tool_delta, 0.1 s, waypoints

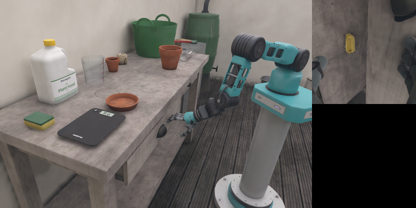R 123 619 945, -71 66 25, -63 -75 19, 92, tips 0 -54 122, 19 52 123, 0 53 123, -19 50 124. Camera 1361, 1 46 89, 100 -3 0

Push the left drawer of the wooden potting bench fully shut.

R498517521501502500506t500500500i500501499m500505499r500515496
